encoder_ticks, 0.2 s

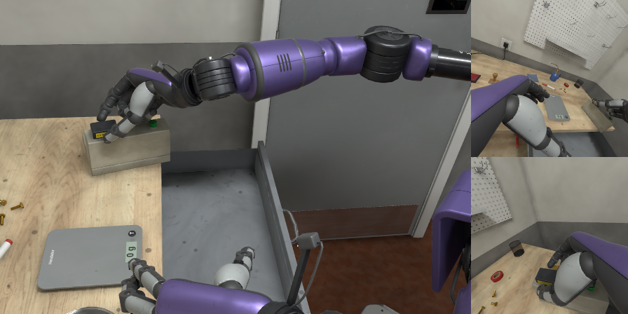R joints 97 -20 -90 44 40 -58 125, 1001 378 1050, 38 62 -69, 87 -50 4, 37, tips 26 38 218, 26 126 219, 11 76 130, -17 70 115, -37 69 105. L joints -11 36 66 145 73 -85 76, 502 608 1103, 62 -61 -49, -67 -74 7, 168, tips 26 19 216, 37 -182 218, 7 -183 219, -22 -184 213, -49 -181 180. Torso joints 384. Camera 117 1032 1817, 45 -63 -63, -79 -61 5
3146,1816,1021,2545,2501,1391,3474,37,26,38,218,26,126,219,11,76,130,-17,70,115,-37,69,105,1922,2452,2800,3694,2877,1076,2909,168,26,19,216,37,-182,218,7,-183,219,-22,-184,213,-49,-181,180,384

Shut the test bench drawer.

3159,1825,1035,2562,2506,1376,3467,37,26,38,218,26,126,219,11,77,130,-17,70,115,-36,69,105,1922,2452,2800,3695,2878,1076,2909,168,26,18,216,37,-182,218,7,-183,219,-22,-184,213,-49,-181,180,384
